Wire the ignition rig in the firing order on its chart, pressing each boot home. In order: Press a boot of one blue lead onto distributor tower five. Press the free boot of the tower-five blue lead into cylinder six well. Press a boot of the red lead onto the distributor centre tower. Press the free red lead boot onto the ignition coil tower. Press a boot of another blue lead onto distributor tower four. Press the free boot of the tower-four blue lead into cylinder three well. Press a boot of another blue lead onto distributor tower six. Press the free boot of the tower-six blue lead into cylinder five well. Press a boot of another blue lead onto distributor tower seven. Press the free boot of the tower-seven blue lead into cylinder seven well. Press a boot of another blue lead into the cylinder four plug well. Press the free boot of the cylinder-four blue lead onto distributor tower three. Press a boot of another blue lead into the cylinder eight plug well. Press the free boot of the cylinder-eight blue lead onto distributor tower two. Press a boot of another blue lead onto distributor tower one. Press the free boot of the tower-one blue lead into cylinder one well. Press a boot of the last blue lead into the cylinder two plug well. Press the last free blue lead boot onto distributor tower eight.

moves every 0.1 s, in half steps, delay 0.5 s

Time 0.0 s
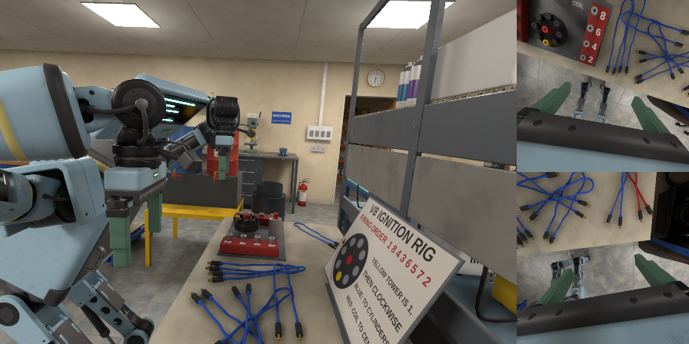C509 R452545346500600501503501400110e385508314 L471534454500600501502501400110e450498526

hold
R500494500 L500494500e506506498
R498482501e496480501 L498482501e512508497
R498466501499500498500e492464502 L498468501e513500494
R498454501e491450505 L498454501499500498500e510488491
R500446500e491442507 L498444501e505480488
R500450500e493444506 L498450501e499474490
R500458500499500498500e493450504 L498458501502500499500e496470493
R498460501e490450503 L498460499e494470493
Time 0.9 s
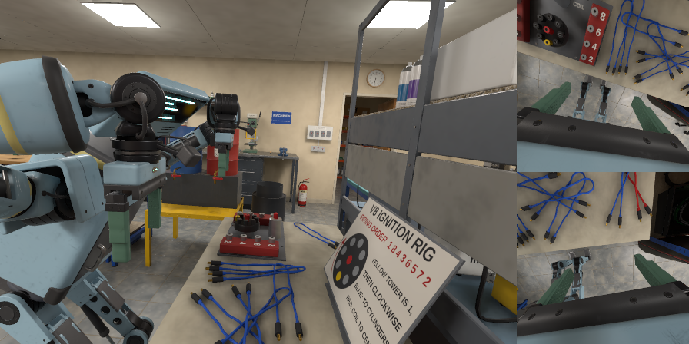C509 R452541346501600500503500400110e384504314 L471530454500600500502500400110e452499525

R498458499e491446505 L499456498499500498500e492466494
R500460500e493446504 L500460500e491466496
R500460500e493444506 L501462502e488466495
R500460500e491442507 L500462500e488468493
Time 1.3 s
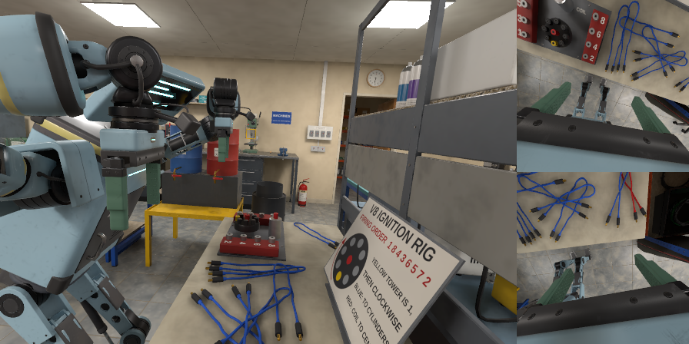C509 R452531346501600500503500400110e383494315 L471520454501600500502500400110e452495523

R502466501e496442507 L502468499e485472492
R504478501501500502500e498444507 L504480499501500502500e484476494
R504496501501500504500e504462505 L506498500501500504500e490492494
R504506499 L506510500e499508498
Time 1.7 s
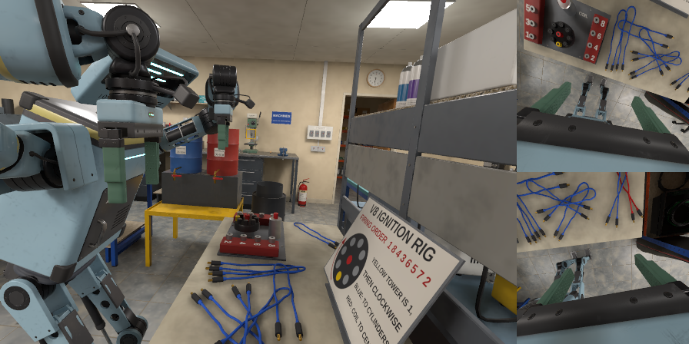C509 R451521346502600500503500400110e381483316 L470510454502600501502501400110e450487522

hold
L500496500500500500500
hold
hold
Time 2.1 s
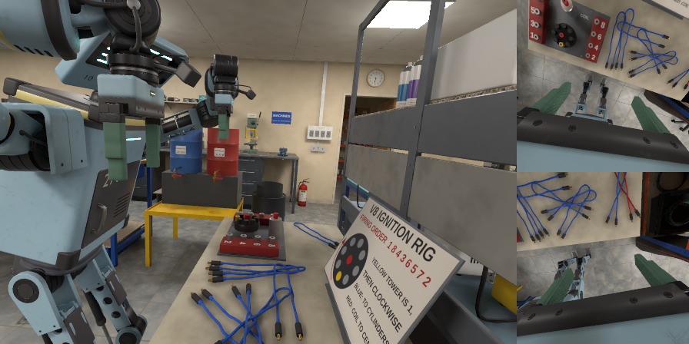C509 R452515346501600500503500400110e380470318 L471504454501600501502501400110e447481520

B504502499
L500498500 B513506495
B525512491
B537518487
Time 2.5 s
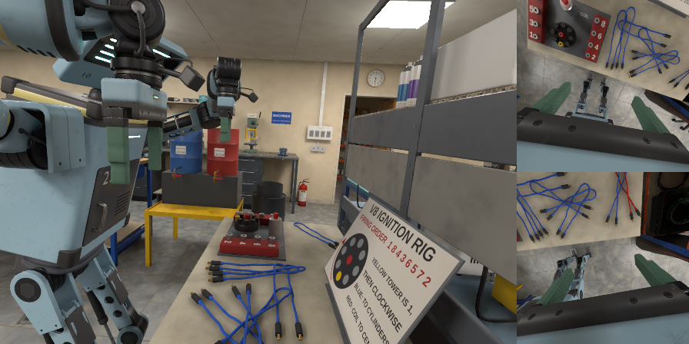C509 R452516346500600501503501400110e381468318 L472506454500600501502501400110e447482520

R510500506 B547522484
B553524482
B554525482
B552524482
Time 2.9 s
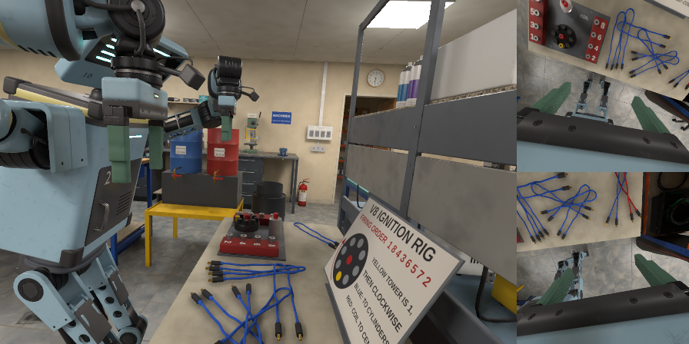C509 R453516346500600501502501400110e382468319 L474505454500600501501501400110e450482520

B547522483
B540518486
B530514490
B518508494
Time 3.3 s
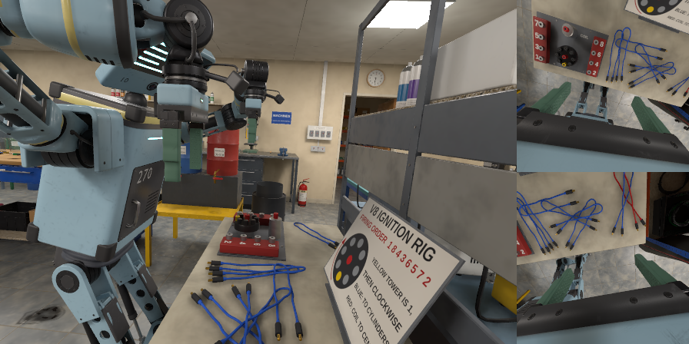C509 R470516353500600501497501400110e395468328 L496505459500600501496501400110e472482526

hold
hold
hold
hold
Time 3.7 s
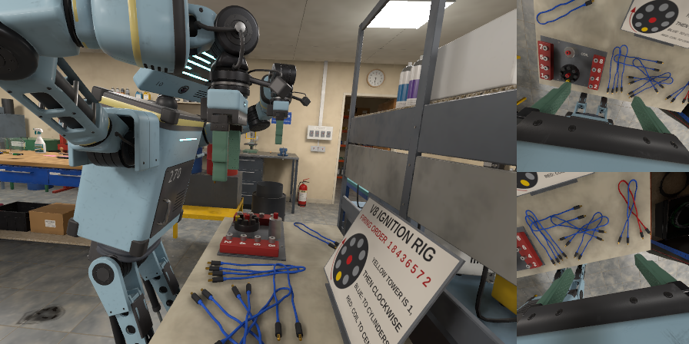C509 R486516357500600501492501400110e410468336 L517506463500600501491501400110e497482530

hold
hold
hold
hold
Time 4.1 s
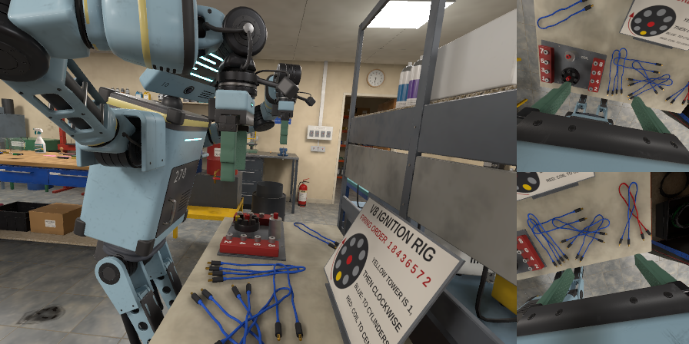C509 R486516357500600501491501400110e413468338 L518505462500600501490501400110e502482531

hold
hold
hold
R499500498
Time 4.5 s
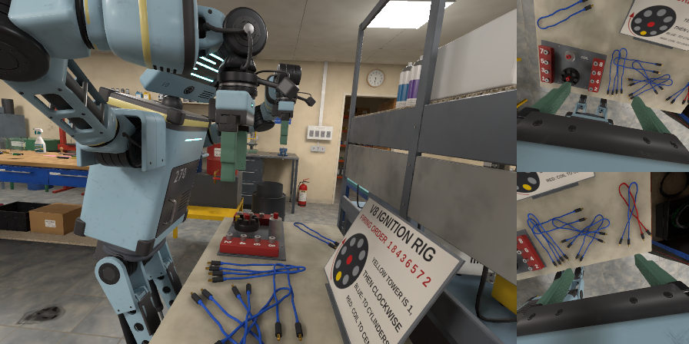C509 R488516358500600501491501400110e413468338 L519505463500600501491501400110e502482531

R497500497502502499500
R494502493502504499500
R493504490504506501500
R492506486504508501500e486508495
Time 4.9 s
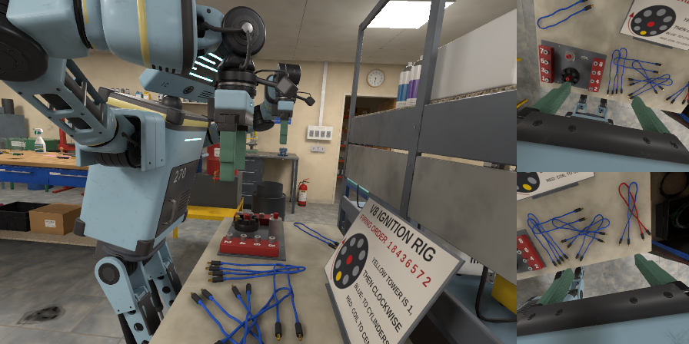C509 R487516357500600501491501400110e413468338 L519505463500600501491501400110e502482531

R489508482506508500500e484508496
R487508483506508500500e481514493
R486512481508510500500e481520491
R486516479510512499500e481522491
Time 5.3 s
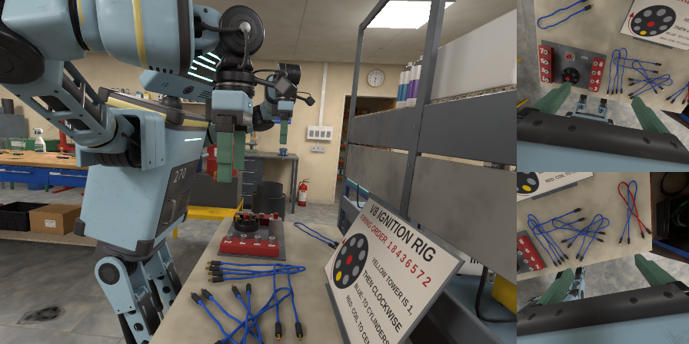C509 R486516356500600503488503401110e412470337 L519505463500600501491501400110e502482531

R484518480511514501500e480526489
R484520480513514501500e480530489
R484524481513512503500
R485528483515512502500
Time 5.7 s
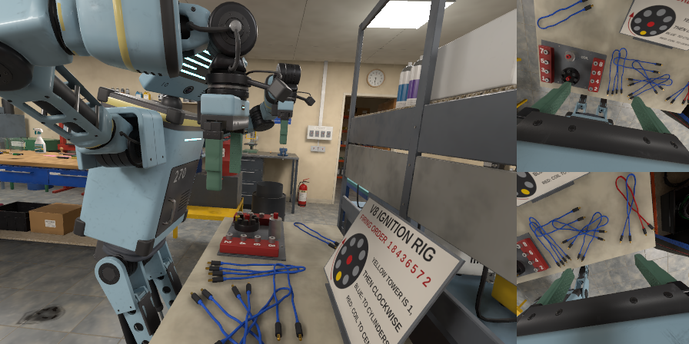C509 R484518353500600507483507402110e409472336 L519505463500600501491501400110e502482531

R486530487515512502500
R487534491516512504500e490540488
R490536494518510505500e494546487
R495538497520508505500e501546487
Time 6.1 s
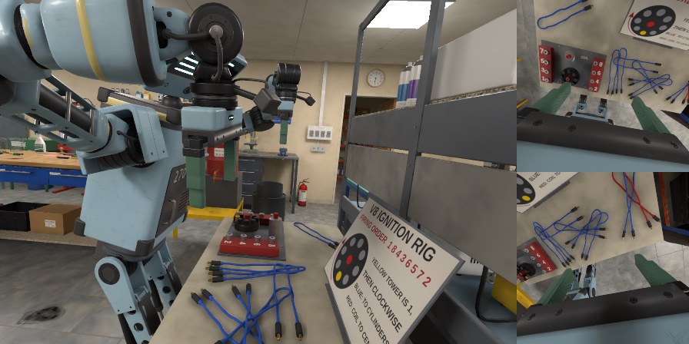C509 R481522348501599516473516405110e405478333 L519505462500600501491501400110e502482531

R499538504518508505500e503546489
R501540510518506505500e509548489
R504542515519504507500e514548490
R509538518519502507500e521542492
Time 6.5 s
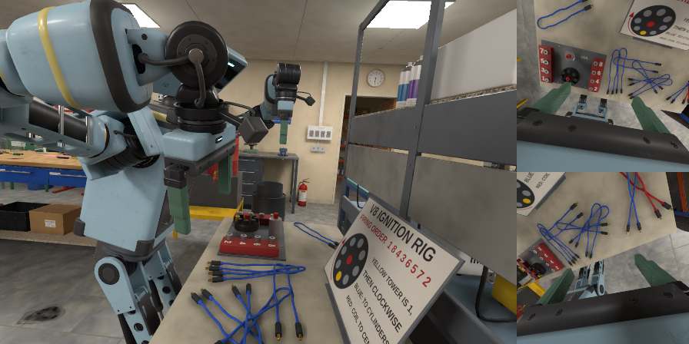C509 R478529346500596528464527411110e401486331 L519505463500600501491501400110e502482531

R513538523517500508500e525542493
R516536529515498508500e533542491
R519528532513496509500
R520530534511494511500
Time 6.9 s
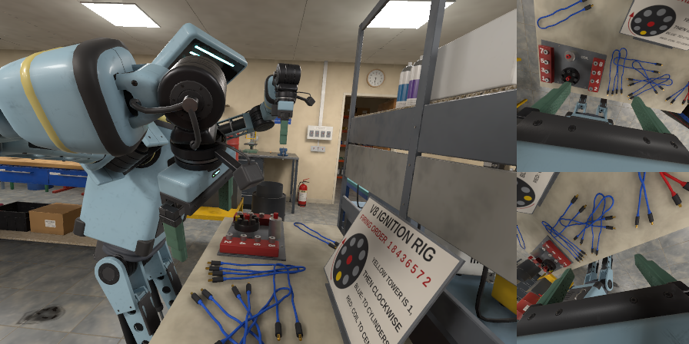C509 R478538347498591542458538417110e402497328 L519505462500600501491501400110e502482531

R520526534509494510500
R522520535507492510500e541516499
R522518535505490511500e551510503
R525514539501490512500e553502504
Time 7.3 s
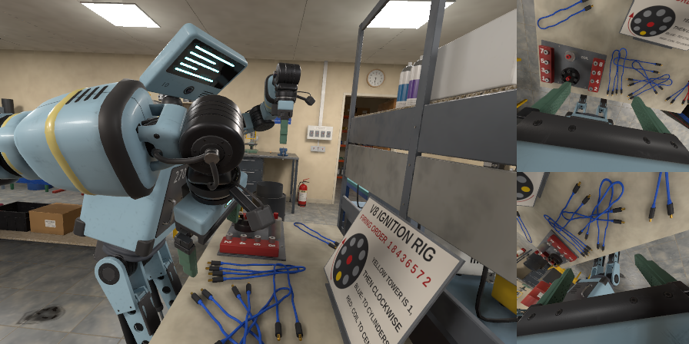C509 R482546354491584554456545423110e409508326 L519505462500600501491501400110e502481531

R524510535499490511500e554496506
R520506528497490511500e543490507
R517504524494492510500e546486508
R516500520492492508500e542482509
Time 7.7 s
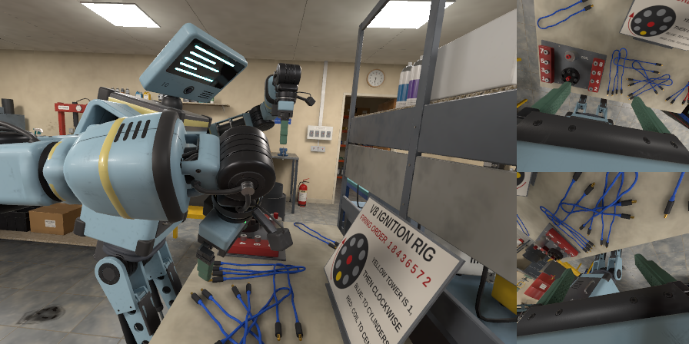C509 R485551360483580558456546423110e416512326 L519505462500600501491501400110e502482531

R514498515490492509500e540478510
R515494510488494510500e536472511
R512492507488496508500e534470511
R511488503486496508500e526466511
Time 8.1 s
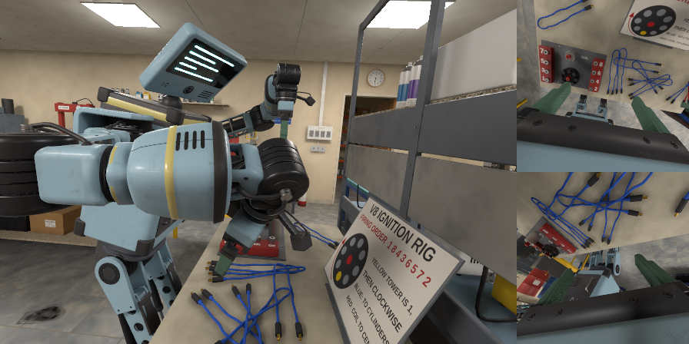C509 R490553368471579555459541419110e428511328 L519505463500600501491501400110e502482531

R508488500486498508500e524464512
R507486496485498506500e520468511
R506486492485498504500e518468512
R506486490487500504500e516464512
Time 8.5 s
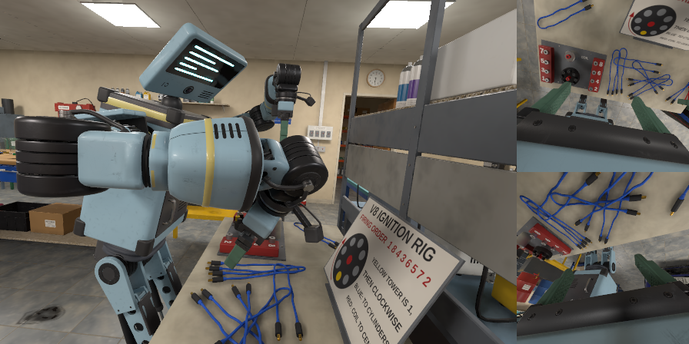C509 R494552371463581545461530413110e438505331 L519505463500600501491501400110e502482531

R506484490487502504500e511466511
R503486489487502504500e509472510
R503486489488502503500e507476509
R501488489488502503500e505474509
